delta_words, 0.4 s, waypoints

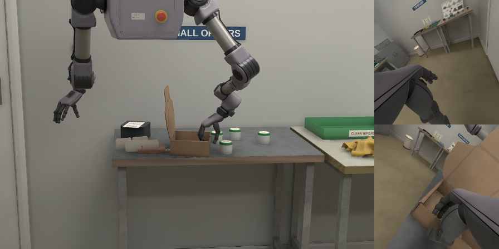R 113 611 2352, 0 100 0, -100 0 -5, 32, tips 15 23 124, 23 70 125, 5 70 125, -13 70 122, -33 70 109. L -574 520 2428, -5 99 12, 74 -4 67, 96, tips 15 12 123, 26 -105 124, 5 -106 125, -16 -106 122, -40 -102 103. Base. Camera 671, 0 22 98, 100 -1 0

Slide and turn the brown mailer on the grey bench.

R right 0 close 14t500506500i499492500m500492500r500492500l502492500 L up 1 B500500500
